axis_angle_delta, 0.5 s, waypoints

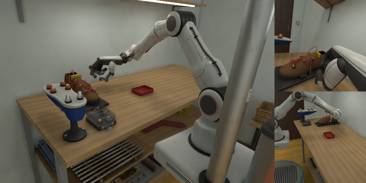R 716 178 92, -11 56 -82, 58 70 41, 4, tips 24 48 155, 25 85 156, 9 62 105, -14 57 94, -30 55 85. Base. Camera -253 597 445, 75 -55 -37, -58 -82 4

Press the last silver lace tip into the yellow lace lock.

position: -1.2 1.5 -1.9; rotation: 0.25 0.70 -0.67 26.1; gripper: 0.4; thumb: 0.0 0.0 0.0; index: 0.0 0.0 0.0; middle: 0.0 0.0 0.0; ring: 0.0 0.0 0.0; little: 0.0 0.0 0.0
base: 0.0 0.0 0.0
